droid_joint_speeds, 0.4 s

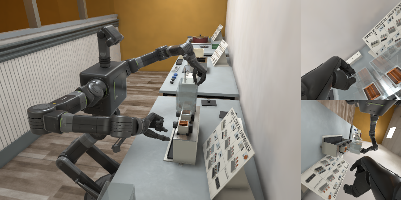R joints 47 99 -43 99 159 -59 -146, 438 -400 341, 82 28 -51, -32 95 2, 29, tips 15 17 124, 15 78 126, 6 44 74, -10 40 65, -22 39 59. L joints 109 48 -85 100 80 -84 51, 526 203 350, -12 -1 -99, -99 3 12, 0, tips 16 -37 125, 25 -52 126, 6 -51 125, -10 -43 56, -22 -42 51. Torso joints 259. Base. Camera 592 -1166 831, -24 88 -40, 97 25 -4

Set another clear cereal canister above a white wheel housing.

[0.00, 0.00, 0.00, 0.00, 0.00, 0.00, 0.00, 0.70, 0.000, 0.000, 0.000, 0.000, 0.000, 0.000, 0.000, 0.000, 0.000, 0.000, 0.000, 0.000, 0.000, 0.000, 0.000, 0.00, 0.00, 0.00, 0.00, 0.00, 0.00, 0.00, 0.92, 0.000, 0.019, 0.002, 0.000, -0.021, 0.000, 0.000, -0.021, 0.001, 0.001, 0.000, 0.003, 0.001, 0.003, 0.003, 0.000, 0.000, 0.000, 0.000]
